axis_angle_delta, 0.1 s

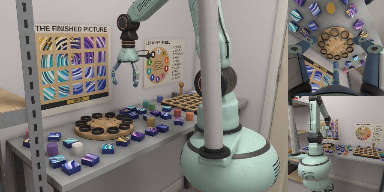R 373 -32 1070, 0 -1 -100, -12 99 -1, 100, tips 0 -62 147, 48 28 147, -48 28 147. Base. Camera -272 890 1297, 50 -83 -25, -85 -52 2

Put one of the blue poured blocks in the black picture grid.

position: -1.2 2.1 -1.9; rotation: 0.15 0.07 0.99 3.1; gripper: 8.2; thumb: 0.0 0.8 0.0; index: -1.0 -0.5 0.0; middle: 1.0 -0.5 0.0
base: 0.0 0.0 0.0
